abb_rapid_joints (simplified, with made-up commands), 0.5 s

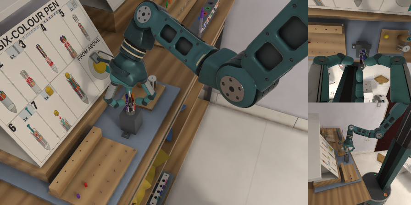R joints 21 16 83 40 -92 97, 478 -76 142, 4 -2 -100, -41 -91 0, 32, tips 0 -25 136, 20 12 134, -22 13 137. Torso joints 834. Base. Camera 146 419 760, 32 -61 -73, -89 -46 0
MoveAbsJ [20.6,15.5,82.7,39.7,-92.4,96.6], v10, fine, tool0;
g_MoveTo 32.4;
Set_thumb [0.0,-25.2,136.5];
Set_index [20.1,11.6,133.5];
Set_middle [-21.7,12.6,137.1];
Set_torso [833.8];
Set_base [0.0,0.0,0.0];

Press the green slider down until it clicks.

MoveAbsJ [19.9,16.2,85.5,40.3,-96.2,100.8], v40, fine, tool0;
Set_thumb [0.0,-18.3,136.5];
Set_index [29.3,17.3,141.5];
Set_middle [-15.2,9.1,136.1];
